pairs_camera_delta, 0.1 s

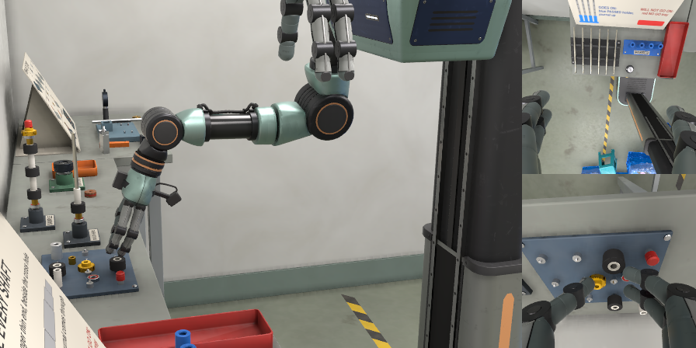R -273 129 1418, -39 91 16, 27 28 -92, 32, tips 0 -25 146, 12 24 147, -12 24 147. L 49 -121 770, 0 96 28, -27 -27 92, 126, tips 0 75 145, 12 -74 147, -12 -74 147. Base. Camera 1436, 0 -96 -28

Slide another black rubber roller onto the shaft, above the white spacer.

R: position x=+2 y=+5 z=-4 rotation rx=-0.1 ry=-0.1 rz=-0.1 thumb thumb_x=+0 thumb_y=+0 thumb_z=+0 index index_x=+0 index_y=+0 index_z=+0 middle middle_x=+0 middle_y=+0 middle_z=+0 | L: position x=+0 y=+0 z=+1 rotation rx=+0.0 ry=+0.0 rz=+0.1 | base forward=+0 left=+0 turn_left=+0.0
